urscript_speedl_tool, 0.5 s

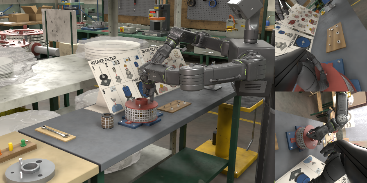R 108 382 1815, -52 84 15, -27 0 -96, 72, tips 13 -3 104, 18 82 105, 4 81 105, -11 82 102, -23 82 89. L 72 524 1637, 0 100 0, -12 0 -99, 3, tips 15 -28 91, 15 -49 92, 6 -37 53, -8 -36 47, -18 -35 43. Base. Camera 614, 0 28 96, 100 -1 0

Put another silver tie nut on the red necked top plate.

speedl(in_tool([0.000, 0.000, 0.000, 0.00, 0.00, 0.00]), a=5) # right
rq_move(27) # right
set_thumb([0.000, 0.000, 0.000]) # right
set_index([0.000, 0.000, 0.000]) # right
set_middle([0.000, 0.000, 0.000]) # right
set_ring([0.000, 0.000, 0.000]) # right
set_little([0.000, 0.000, 0.000]) # right
speedl(in_tool([-0.001, 0.002, 0.001, 0.00, 0.00, 0.00]), a=5) # left
rq_move(235) # left
set_thumb([-0.001, 0.022, 0.006]) # left
set_index([-0.005, -0.024, 0.010]) # left
set_middle([0.000, 0.000, 0.000]) # left
set_ring([0.000, 0.000, 0.000]) # left
set_little([0.000, 0.000, 0.000]) # left
set_base([0.000, 0.000, 0.000])
